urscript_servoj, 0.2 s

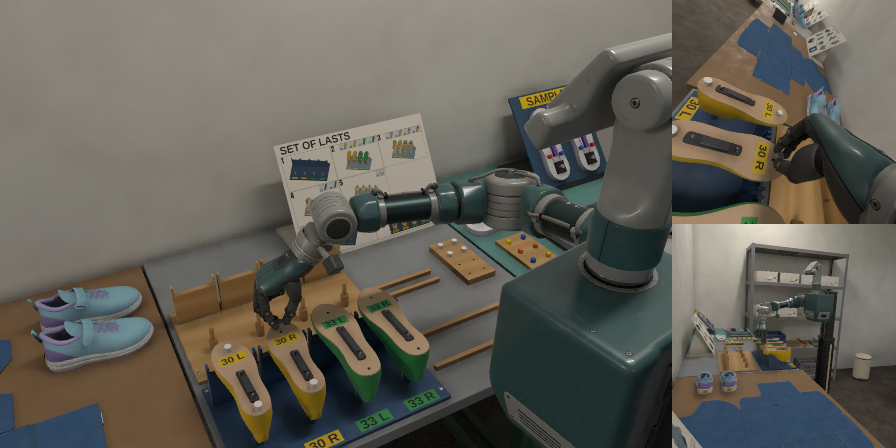R joints 77 14 -83 85 75 -54 4, 547 169 141, 0 2 -100, 40 92 2, 5, tips 15 37 124, 24 57 126, 6 56 125, -10 43 56, -22 42 51. Torso joints 714. Base. Camera -223 546 880, 71 -46 -53, -56 -83 -3
servoj([1.3379, 0.2449, -1.4568, 1.4767, 1.3065, -0.9426, 0.0659])
rq_move(243)
set_thumb([0.015, 0.037, 0.124])
set_index([0.024, 0.057, 0.126])
set_middle([0.006, 0.056, 0.125])
set_ring([-0.010, 0.043, 0.056])
set_little([-0.022, 0.042, 0.051])
set_torso([0.714])
set_base([0.000, 0.000, 0.0000])

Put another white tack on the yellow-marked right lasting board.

servoj([1.3342, 0.2446, -1.4581, 1.4736, 1.3045, -0.9391, 0.0630])
rq_move(255)
set_thumb([0.016, 0.048, 0.120])
set_index([0.022, 0.049, 0.124])
set_middle([0.006, 0.051, 0.123])
set_ring([-0.011, 0.043, 0.056])
set_base([0.000, 0.000, -0.0001])
